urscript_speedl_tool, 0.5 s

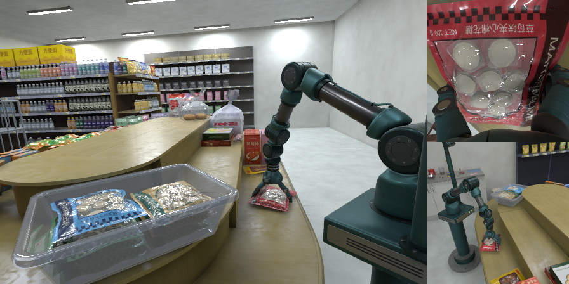R 272 526 1119, 0 100 0, -88 0 48, 126, tips 0 -84 137, 35 91 136, 12 89 137, -12 91 137, -35 89 137. Camera 534, -1 20 98, 100 4 0

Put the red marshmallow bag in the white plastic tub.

speedl(in_tool([0.000, 0.000, -0.012, 0.00, 0.00, 0.00]), a=5)
rq_move(8)
set_thumb([0.000, 0.027, 0.012])
set_index([0.000, -0.023, 0.012])
set_middle([0.000, -0.023, 0.012])
set_ring([0.000, -0.022, 0.012])
set_little([0.000, -0.023, 0.012])
